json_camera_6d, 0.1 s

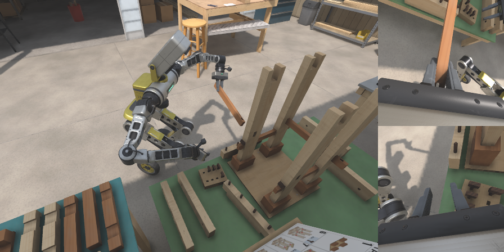R 97 160 1139, 52 11 85, 73 46 -50, 39. L 220 -260 1341, 0 99 12, -89 5 -45, 19. Base. Camera 1077, -1 -71 -71
{"right": {"position": [0.097, 0.160, 1.139], "rotation": [0.447, -0.880, -0.161, 0.730, 0.463, -0.503], "gripper": 0.039}, "left": {"position": [0.220, -0.260, 1.341], "rotation": [0.452, 0.107, -0.886, -0.892, 0.050, -0.449], "gripper": 0.019}, "base": [0.000, 0.000, 0.000]}

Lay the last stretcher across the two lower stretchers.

{"right": {"position": [0.097, 0.160, 1.139], "rotation": [0.447, -0.880, -0.162, 0.730, 0.463, -0.503], "gripper": 0.039}, "left": {"position": [0.229, -0.248, 1.322], "rotation": [0.337, 0.063, -0.939, -0.938, 0.108, -0.330], "gripper": 0.000}, "base": [0.000, 0.000, 0.000]}
